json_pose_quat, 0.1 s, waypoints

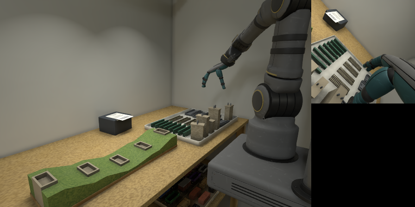R 344 -202 1058, 0 0 -100, 100 0 0, 81, tips 13 -10 103, 18 89 104, 3 90 105. Base. Camera -35 639 1181, 64 -73 -23, -75 -66 -1
{"arm": {"position": [0.344, -0.202, 1.058], "rotation": [0.001, 0.707, 0.707, 0.000], "gripper": 0.081, "thumb": [0.013, -0.010, 0.103], "index": [0.018, 0.089, 0.104], "middle": [0.003, 0.090, 0.105]}, "base": [0.000, 0.000, 0.000]}

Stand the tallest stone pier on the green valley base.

{"arm": {"position": [0.346, -0.208, 1.044], "gripper": 0.075, "thumb": [0.013, -0.003, 0.104], "index": [0.018, 0.082, 0.105], "middle": [0.003, 0.083, 0.105]}}
